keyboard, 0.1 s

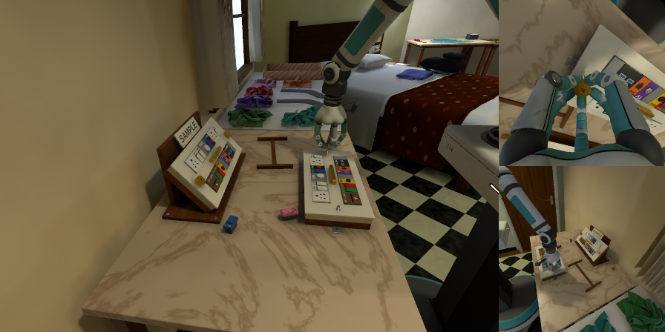R 269 426 861, 0 100 0, -54 0 -84, 24, tips 0 -20 147, 20 -6 147, 12 17 147, -12 16 147, -18 -6 146. Base. Camera 1294, -2 51 86, 100 5 0

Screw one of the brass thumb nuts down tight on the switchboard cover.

> x15 ring 1 0 0
